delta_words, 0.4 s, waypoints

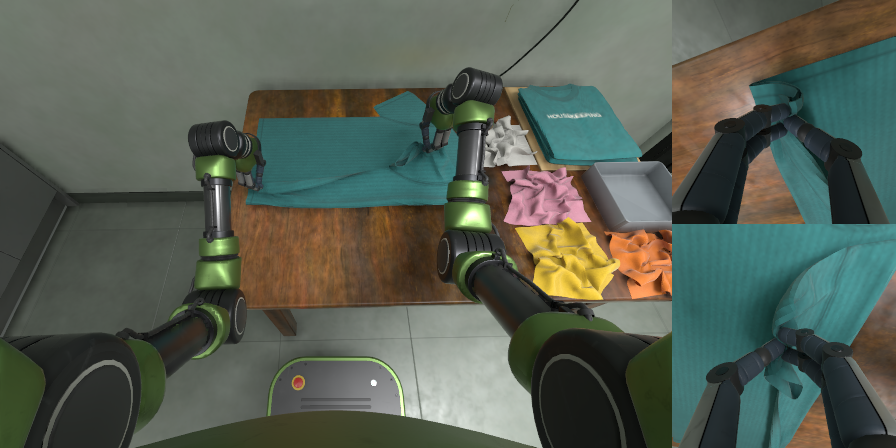R 257 633 612, 0 100 0, 39 0 -92, 0, tips 0 -8 144, 12 3 146, -12 3 145. L -217 675 516, 0 100 0, 37 0 93, 0, tips 0 8 145, 12 -3 146, -12 -3 146. Base. Head 0 60. Camera 738, 0 87 50, 100 0 0

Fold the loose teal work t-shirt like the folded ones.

R down 53 away 31 tipaway 0t500526483i500478488m500480489 L down 22 away 12 tipaway 0t500472483i500521488m500522487 B500500500 E501500
